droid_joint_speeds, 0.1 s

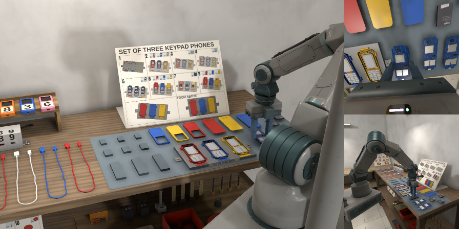R joints -78 -50 -116 118 -60 53 29, 316 -356 42, -1 -1 -100, -54 -84 1, 43. Torso joints 530. Base. Camera -242 778 716, 58 -68 -44, -76 -65 2

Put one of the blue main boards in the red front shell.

[-0.34, 0.19, 0.11, 0.26, 0.06, -0.07, 0.49, 0.63, 0.000, 0.000, 0.000, 0.00]
